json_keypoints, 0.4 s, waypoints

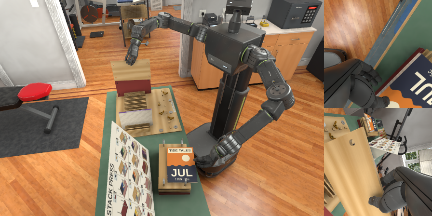R 579 -324 290, 45 -22 -87, 44 90 0, 0, tips 15 31 104, 21 44 105, 2 43 105, -10 42 102, -23 40 92. L 613 360 74, 68 -63 -37, 30 -21 93, 30, tips 13 -18 104, 17 -61 105, 3 -61 105, -10 -61 102, -23 -63 92. Base. Camera 1044 705 922, -41 -61 -68, -82 57 -2
{"right": {"points": [525.5, -297.7, 393.5, 574.9, -333.2, 289.5, 583.7, -315.2, 289.5], "thumb": [15.1, 31.0, 104.2], "index": [20.5, 44.3, 105.3], "middle": [2.4, 42.9, 104.6], "ring": [-10.3, 42.0, 101.9], "little": [-22.5, 40.0, 91.6]}, "left": {"points": [531.5, 436.1, 118.7, 621.0, 354.9, 97.8, 605.7, 365.7, 51.0], "thumb": [12.6, -17.8, 104.4], "index": [17.3, -60.7, 105.0], "middle": [3.5, -60.7, 105.0], "ring": [-10.4, -61.3, 102.0], "little": [-23.4, -62.8, 91.9]}, "base": [0.0, 0.0, 0.000]}

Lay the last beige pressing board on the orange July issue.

{"right": {"points": [524.9, -298.1, 393.0, 574.5, -333.5, 289.1, 583.4, -315.5, 289.2], "thumb": [14.6, 58.8, 90.3], "index": [16.0, 29.5, 97.9], "middle": [4.4, 33.9, 100.6], "ring": [-9.8, 39.5, 100.5], "little": [-22.4, 40.2, 91.2]}, "left": {"points": [537.4, 439.0, 139.1, 626.8, 357.7, 118.3, 611.6, 368.5, 71.5], "thumb": [12.8, -17.9, 104.3], "index": [17.3, -61.4, 104.8], "middle": [3.1, -60.7, 105.1], "ring": [-10.4, -61.3, 101.9], "little": [-23.5, -62.9, 91.9]}, "base": [0.3, 0.0, 0.001]}
